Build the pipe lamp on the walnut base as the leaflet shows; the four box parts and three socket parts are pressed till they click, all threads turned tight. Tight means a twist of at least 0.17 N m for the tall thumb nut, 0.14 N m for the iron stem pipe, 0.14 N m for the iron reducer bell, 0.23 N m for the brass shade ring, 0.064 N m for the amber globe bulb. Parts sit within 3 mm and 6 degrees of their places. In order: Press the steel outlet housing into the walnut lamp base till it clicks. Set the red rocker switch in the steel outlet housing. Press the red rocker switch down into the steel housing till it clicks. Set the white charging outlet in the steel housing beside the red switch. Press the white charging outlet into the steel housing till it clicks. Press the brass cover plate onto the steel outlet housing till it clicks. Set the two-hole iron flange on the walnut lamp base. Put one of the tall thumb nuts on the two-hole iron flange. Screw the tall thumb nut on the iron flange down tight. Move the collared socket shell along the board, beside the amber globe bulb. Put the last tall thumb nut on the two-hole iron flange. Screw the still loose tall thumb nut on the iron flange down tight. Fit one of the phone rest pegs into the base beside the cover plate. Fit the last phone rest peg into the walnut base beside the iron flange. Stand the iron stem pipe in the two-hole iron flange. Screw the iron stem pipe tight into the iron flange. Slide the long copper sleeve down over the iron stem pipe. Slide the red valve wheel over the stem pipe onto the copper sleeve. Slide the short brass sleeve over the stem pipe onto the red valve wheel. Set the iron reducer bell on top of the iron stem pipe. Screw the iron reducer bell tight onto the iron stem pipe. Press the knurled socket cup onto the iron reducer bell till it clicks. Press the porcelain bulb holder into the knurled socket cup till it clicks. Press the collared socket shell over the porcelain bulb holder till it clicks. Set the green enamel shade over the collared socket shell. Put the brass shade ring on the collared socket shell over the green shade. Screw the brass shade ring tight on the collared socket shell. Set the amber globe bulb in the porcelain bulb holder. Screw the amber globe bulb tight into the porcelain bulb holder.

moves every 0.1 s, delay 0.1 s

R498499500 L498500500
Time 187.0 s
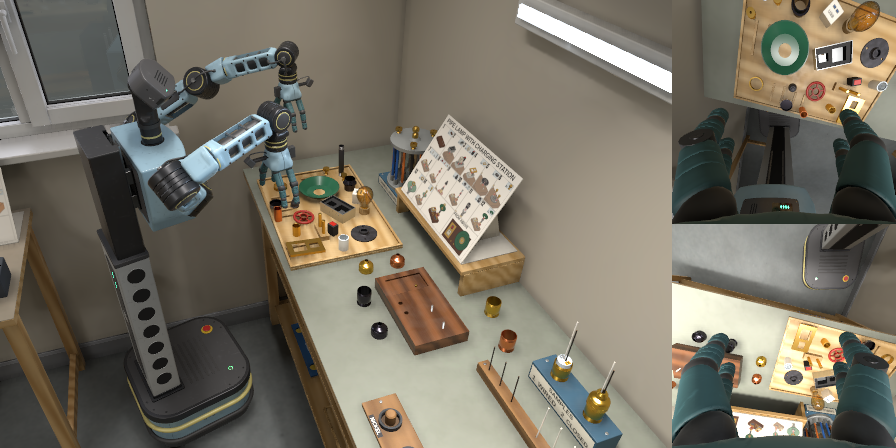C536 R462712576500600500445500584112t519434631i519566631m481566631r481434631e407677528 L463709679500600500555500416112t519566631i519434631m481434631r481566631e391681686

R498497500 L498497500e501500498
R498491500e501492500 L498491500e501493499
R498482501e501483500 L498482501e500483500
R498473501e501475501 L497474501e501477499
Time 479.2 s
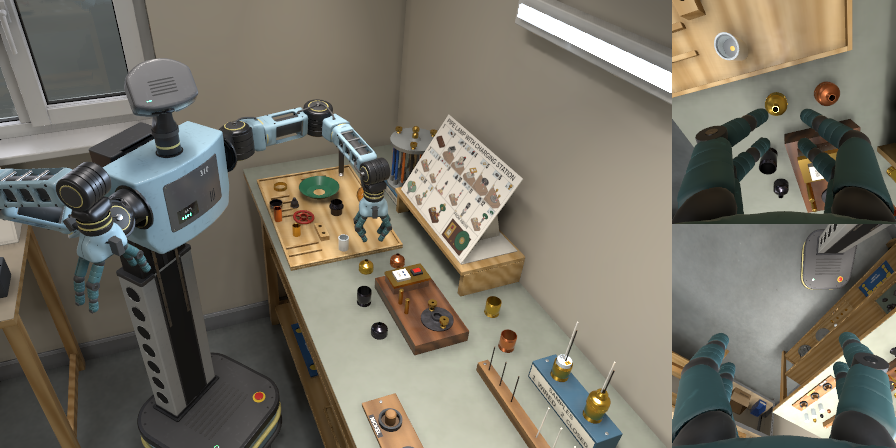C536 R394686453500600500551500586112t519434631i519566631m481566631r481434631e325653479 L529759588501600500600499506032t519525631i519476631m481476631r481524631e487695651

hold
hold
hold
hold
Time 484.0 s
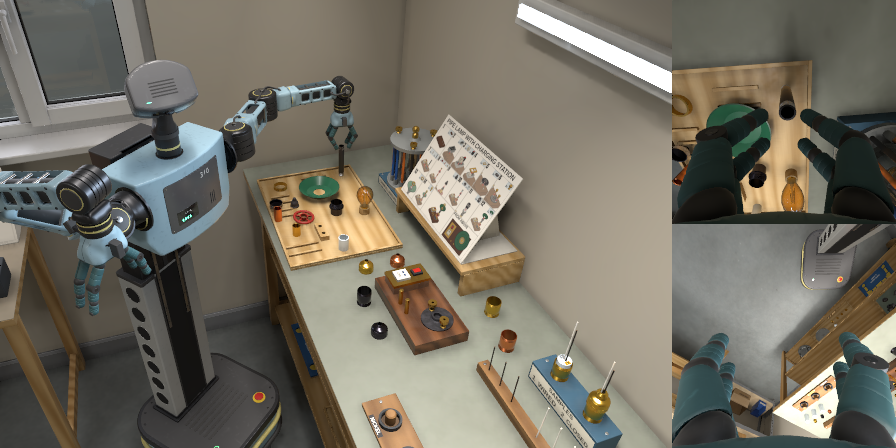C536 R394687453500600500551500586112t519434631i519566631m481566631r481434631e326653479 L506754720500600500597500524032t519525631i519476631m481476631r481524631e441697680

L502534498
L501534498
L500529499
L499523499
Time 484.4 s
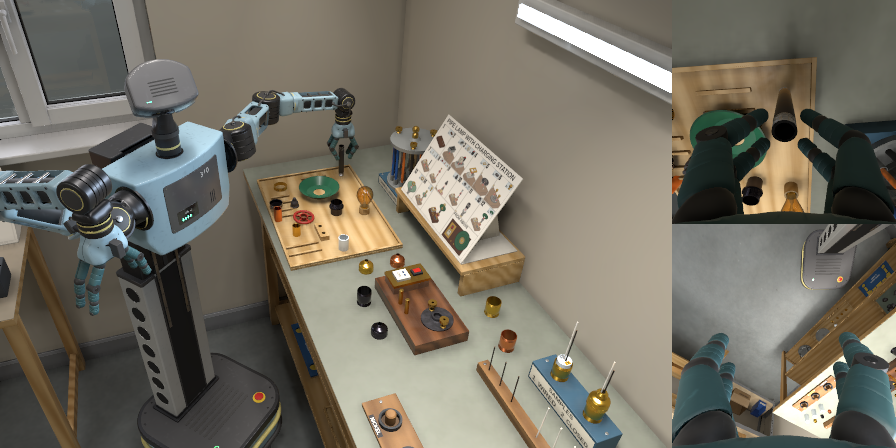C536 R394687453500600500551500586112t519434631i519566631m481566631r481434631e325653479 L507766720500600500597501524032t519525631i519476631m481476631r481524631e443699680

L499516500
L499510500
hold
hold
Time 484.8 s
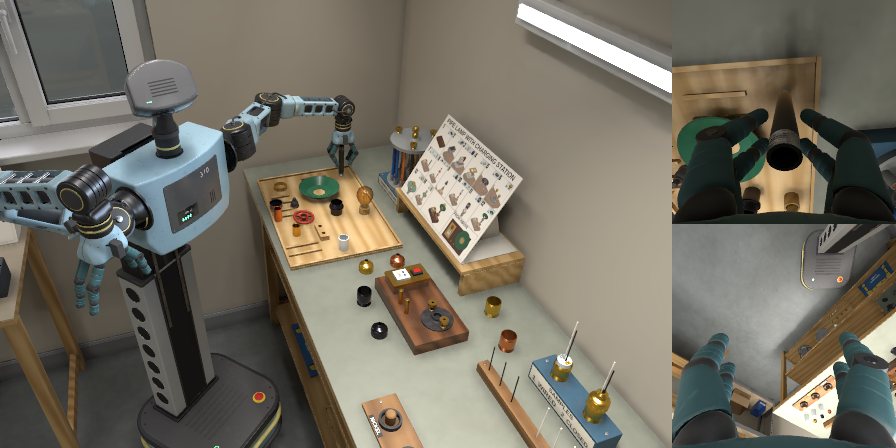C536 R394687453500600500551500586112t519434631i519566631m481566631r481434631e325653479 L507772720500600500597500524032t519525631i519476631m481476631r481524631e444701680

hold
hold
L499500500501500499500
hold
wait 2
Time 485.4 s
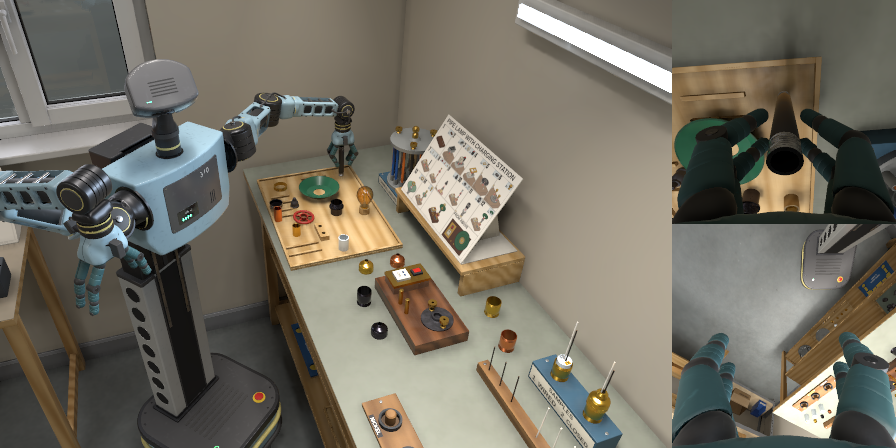C536 R394687453500600500551500586112t519434631i519566631m481566631r481434631e325653479 L507772720501600501597499524032t519525631i519476631m481476631r481524631e444701680

hold
Lt500488500i500512500m500512500r500488500
hold
Lt500491500i500509500m500509500r500491500
Lt500497498i500507497m500506497r500494497
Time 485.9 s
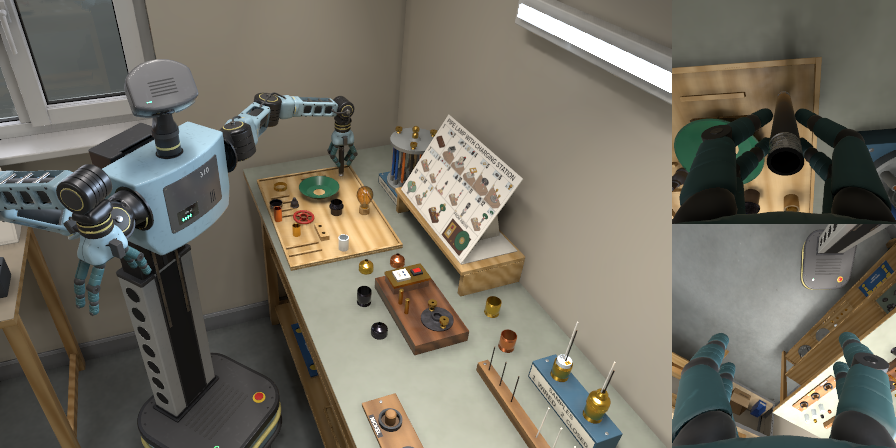C536 R394687453500600500551500586112t519434631i519566631m481566631r481434631e325653479 L507772720501600501597499524018t519517631i519483631m481483631r481517631e443701680

Lt500491495i500516492m500513493r500487493
Lt500485492i500525487m500521489r500480489
Lt500484493r500482491
Lt500483493i500524488
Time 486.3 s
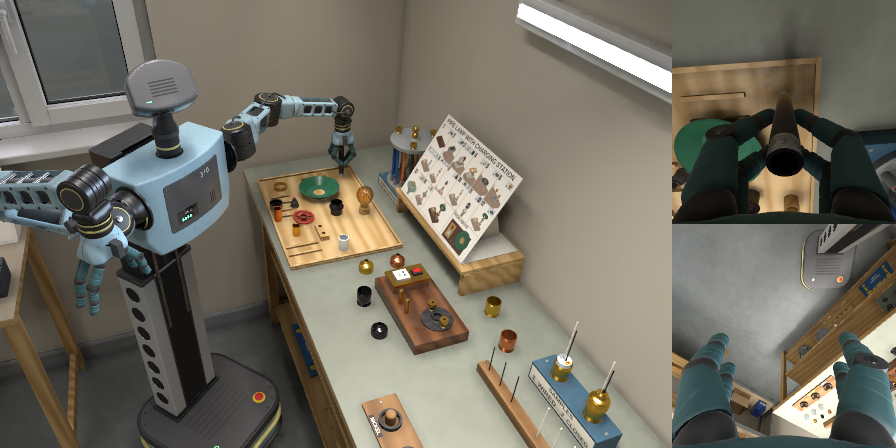C536 R394687453500600500551500586112t519434631i519566631m481566631r481434631e325653479 L507772720501600500597499524014t519515630i519485631m481495627r481506627e444701680

Lm500514493r500486493
Li500525488
L499494499t500484494
L499486499
L499475499
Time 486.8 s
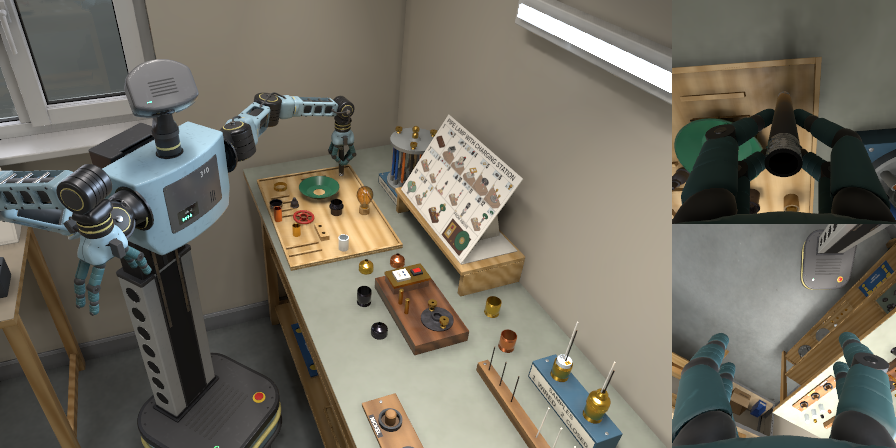C536 R394687453500600500551500586112t519434631i519566631m481566631r481434631e325653479 L507771720501600500597499524014t519515630i519485631m481495627r481506627e443700680

L499464499e495495502
L500454499
L499448499
L499447499500500501500
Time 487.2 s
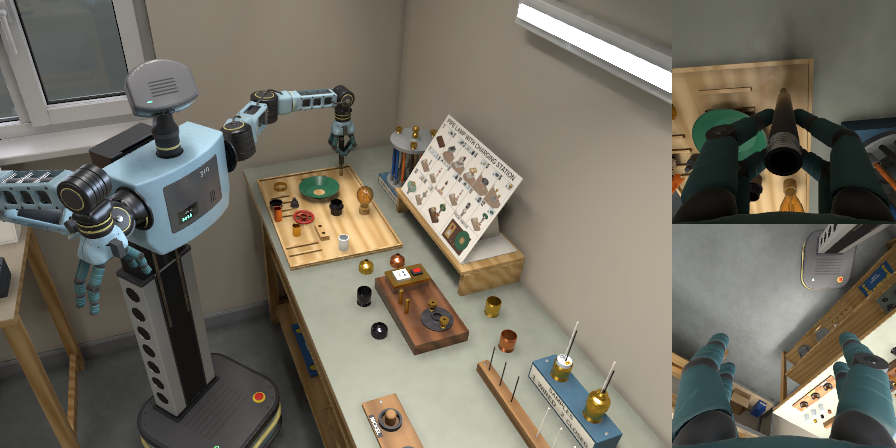C536 R394687453500600500551500586112t519434631i519566631m481566631r481434631e325653479 L507759720501600501597499524014t519515630i519485631m481495627r481506627e442699680

L499451499
L500458499
L500466499e504495499
L499475499
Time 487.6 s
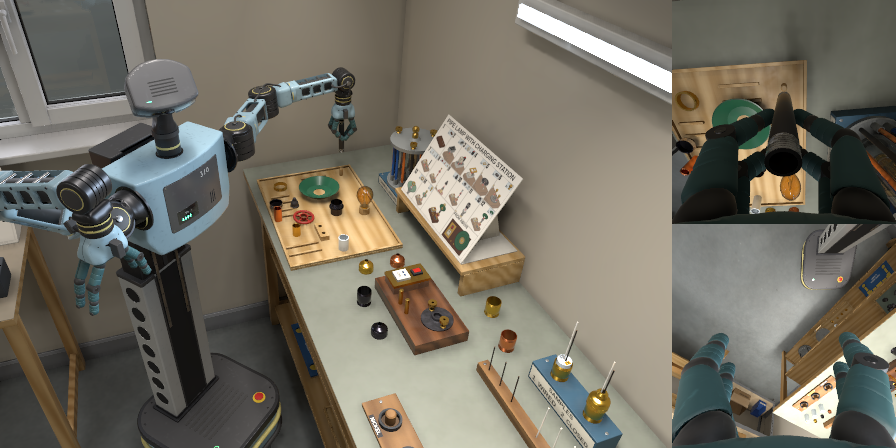C536 R394687453500600500551500586112t519434631i519566631m481566631r481434631e325653479 L507743720500600500597500524014t519515630i519485631m481495627r481506627e442694680

hold
hold
hold
hold
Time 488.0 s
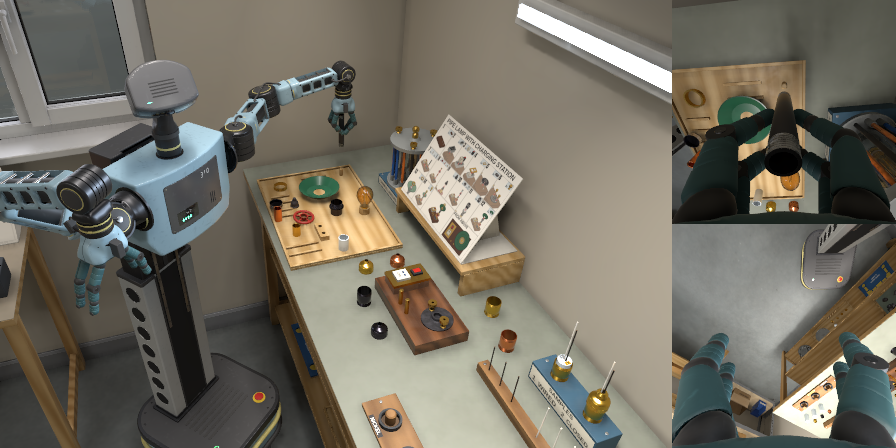C536 R394687453500600500551500586112t519434631i519566631m481566631r481434631e326653479 L507739720500600500597500524014t519515630i519485631m481495627r481506627e442694680

hold
B504496500
B511488500
B519479500
B526471500
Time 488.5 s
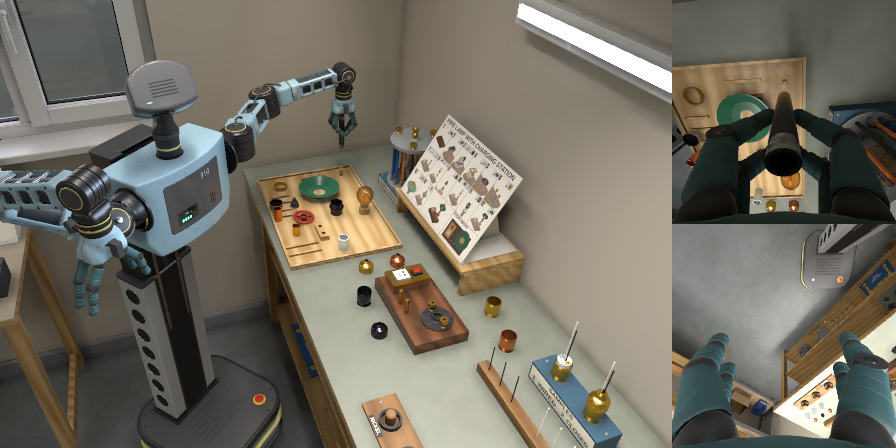C536 R395686449500600499550501586112t519434631i519566631m481566631r481434631e327653473 L508740716500600500597500524014t519515630i519485631m481495627r481506627e443694675

L501496493 B532464500
B538458500
B542454500
B545451501
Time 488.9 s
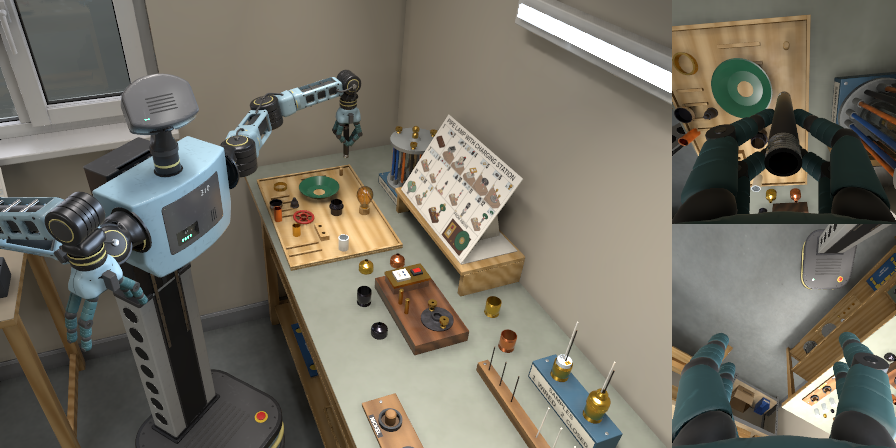C536 R399687425500600500551500586112t519434631i519566631m481566631r481434631e331653451 L513739692500600500597500524014t519515630i519485631m481495627r481506627e448694653

B546449501
B546449500
B544450500
B541454500
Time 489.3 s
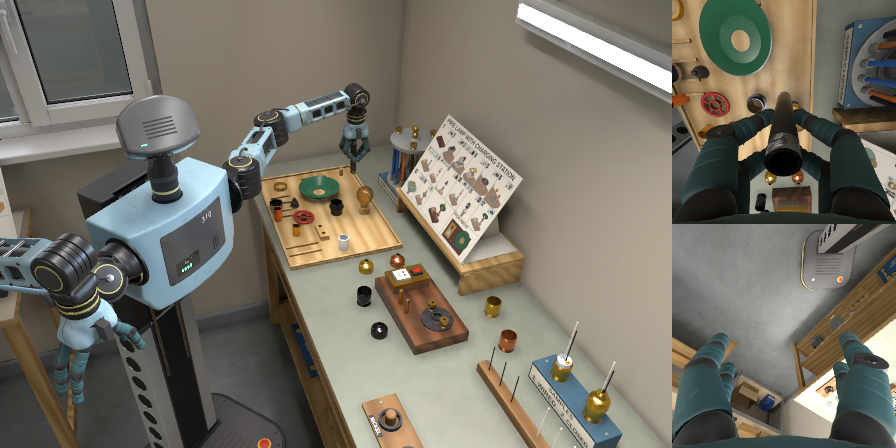C536 R406687397500600500550500586112t519434631i519566631m481566631r481434631e337653423 L519739664500600500597500524014t519515630i519485631m481495627r481506627e454694625

B537459500
B532465500
B526471500
B519479500
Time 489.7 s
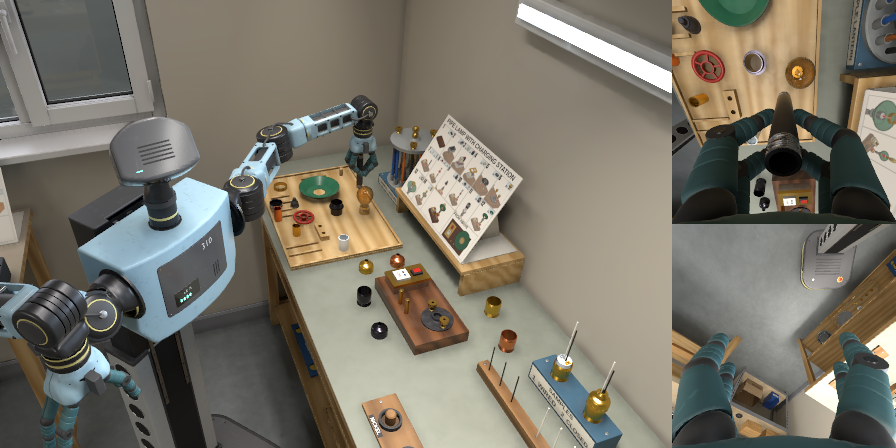C536 R410687376500600500550500586112t519434631i519566631m481566631r481434631e341653403 L523739643500600501597500524014t519515630i519485631m481495627r481506627e458694604

B511488500
hold
hold
hold
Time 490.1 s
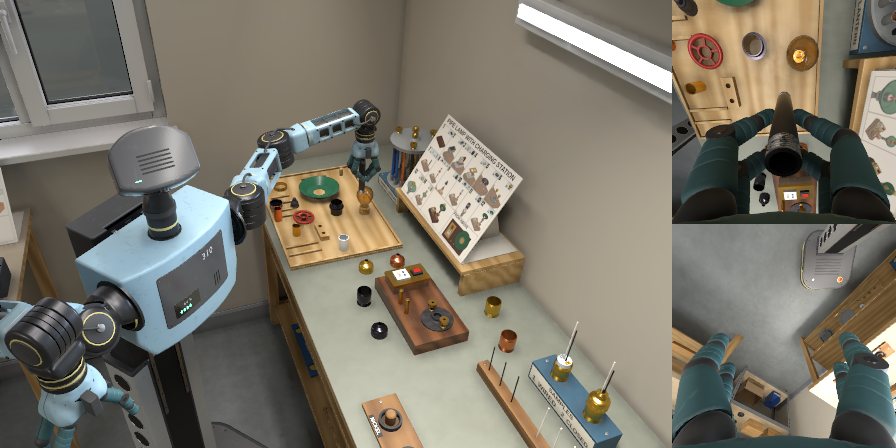C536 R411687372500600500550500586112t519434631i519566631m481566631r481434631e342653399 L524739639500600501597500524014t519515630i519485631m481495627r481506627e459694600

hold
hold
hold
hold
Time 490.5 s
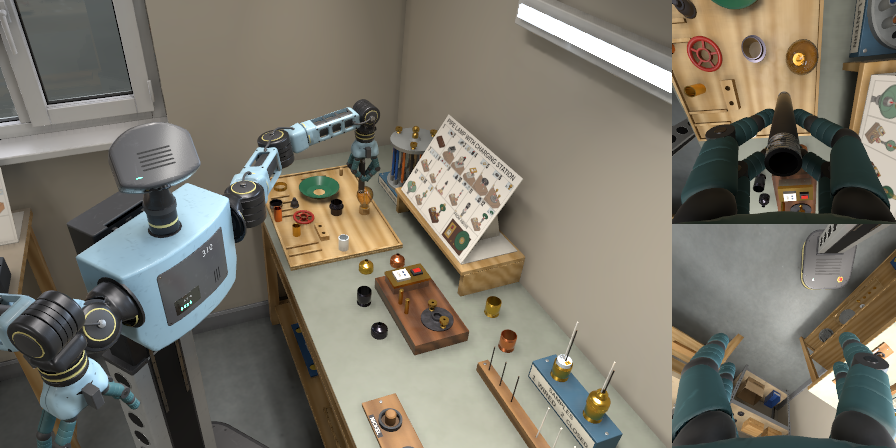C536 R411687373500600500550500586112t519434631i519566631m481566631r481434631e342653399 L524740640500600500597500524014t519515630i519485631m481495627r481506627e459694601

hold
hold
L502500493500498500500
L506500484500495500500
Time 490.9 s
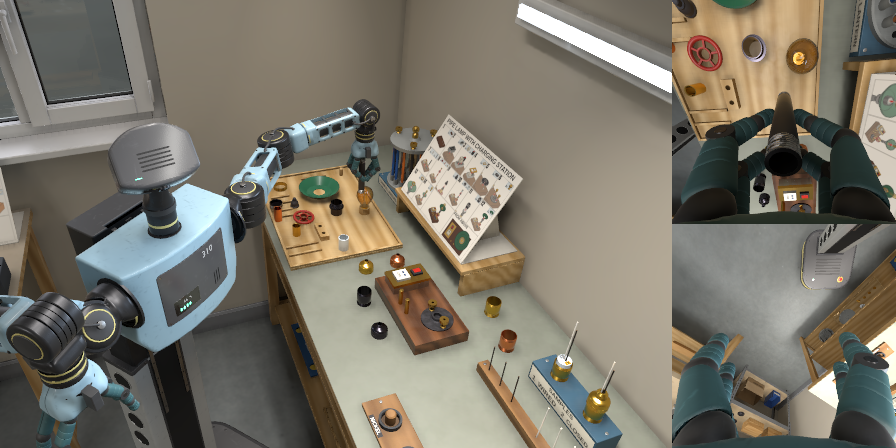C536 R411687373500600500550500586112t519434631i519566631m481566631r481434631e342653399 L523740640500600500597500524014t519515630i519485631m481495627r481506627e459694600

L512501471500490500500
L516501462500486500500
L521503452500481500500
L525504443500477500500
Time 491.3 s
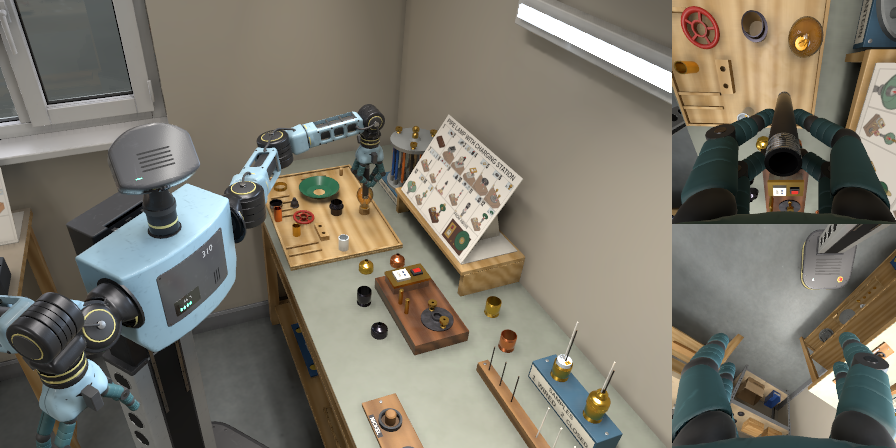C536 R411687373500600500550500586112t519434631i519566631m481566631r481434631e342653399 L529740629500600501593500538014t519515630i519485631m481495627r481506627e458694601

L529506435500472500500e512503498
L532506429500468500500e519503497
L533506426499466500500e525503494
L534506425499464499500e530500492
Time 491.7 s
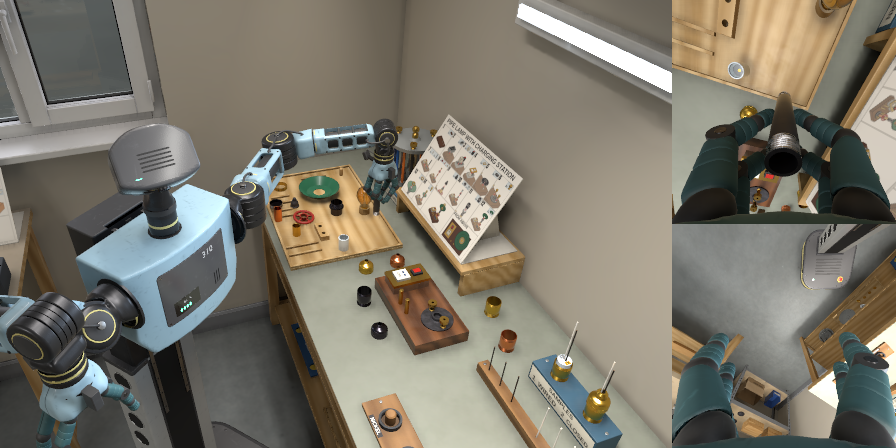C536 R411687373500600500550500586112t519434631i519566631m481566631r481434631e342653399 L538743610499600501578500563014t519515630i519485631m481495627r481506627e461695600

L534506424499463499500e534499490
L533506424499462499500e538499486
L533506425499462500500
L533506425500462500500
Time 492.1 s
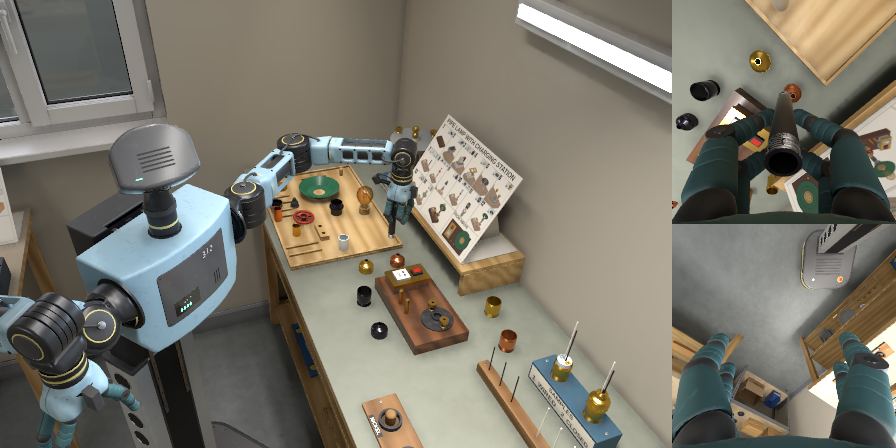C536 R411687373500600500550500586112t519434631i519566631m481566631r481434631e342653399 L551745583500600500540500591014t519515630i519485631m481495627r481506627e475695595

L533506425500463500500
L533506425500463499500
L533506426499464499500
L532506428499466499500e544500460
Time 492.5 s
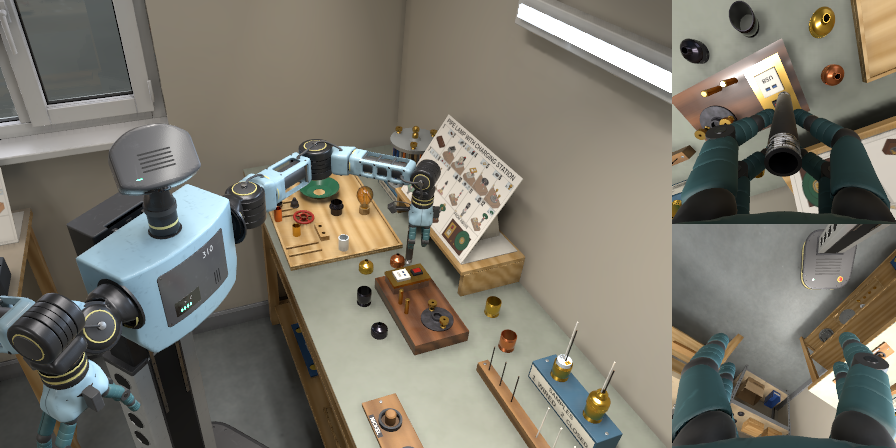C536 R411687373500600500550500586112t519434631i519566631m481566631r481434631e342653399 L561747561499600501504499600014t519515630i519485631m481495627r481506627e487695588

L530506432499469499500e541499457
Re499499500 L527505438500473499500e536498456
L524505445500477499500
L521505453500480499500
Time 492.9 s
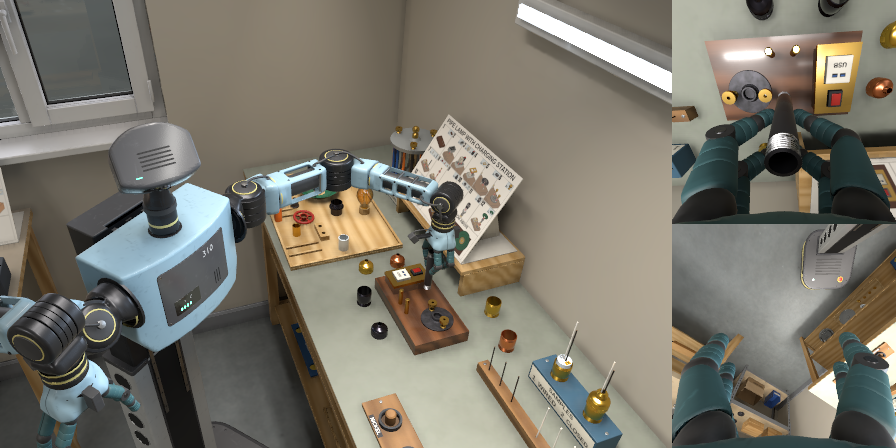C536 R411687373500600500550500586112t519434631i519566631m481566631r481434631e342653399 L572750537499600500467500594014t519515630i519485631m481495627r481506627e504695571

L516508463500484499500
L511511473500488499500
L506514485
L502513494
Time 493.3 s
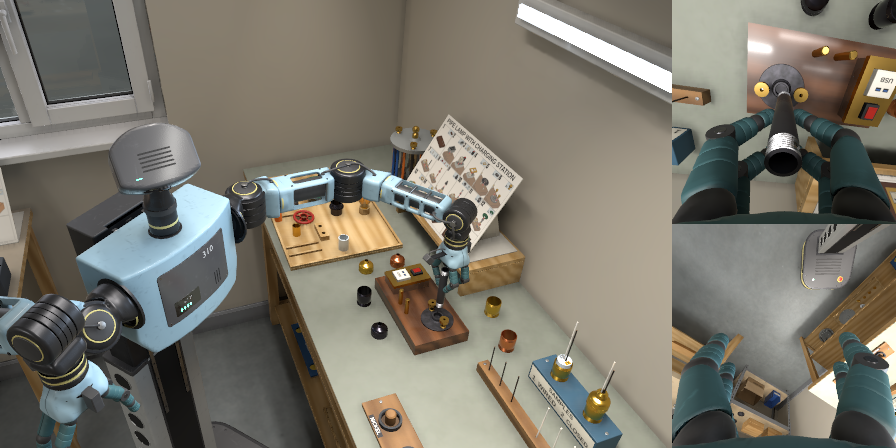C536 R411687373500600500550500586112t519434631i519566631m481566631r481434631e342653399 L577754526500600500453500588014t519515630i519485631m481495627r481506627e509696561

L500509499
hold
hold
hold
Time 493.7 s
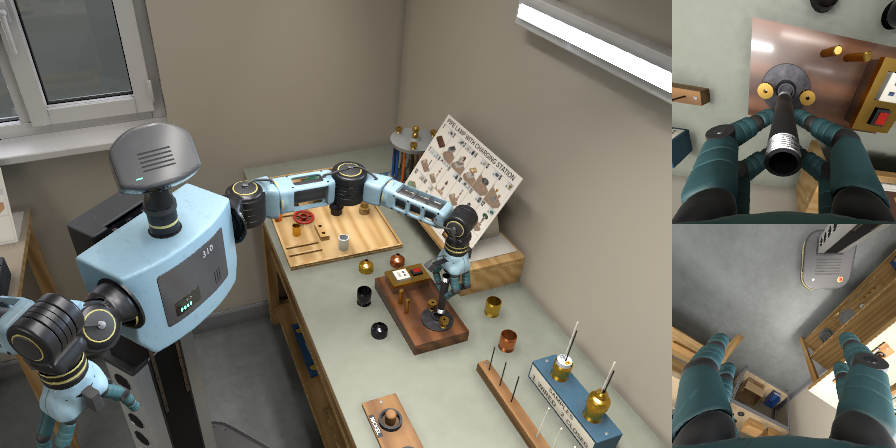C536 R411687373500600500550500586112t519434631i519566631m481566631r481434631e342653399 L577757526500600500452500588014t519515630i519485631m481495627r481506627e509697561

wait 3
L498498501
hold
L498498501
L498499501
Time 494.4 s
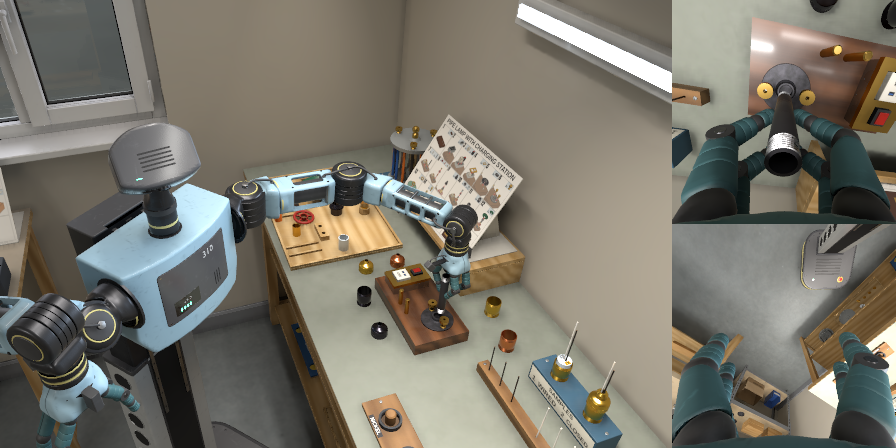C536 R411687373500600500550500586112t519434631i519566631m481566631r481434631e342653399 L577756526500600500452500588014t519515630i519485631m481495627r481506627e509697561

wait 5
Lt500485494i500526487
hold
hold
L496501500499499501500
L494504500
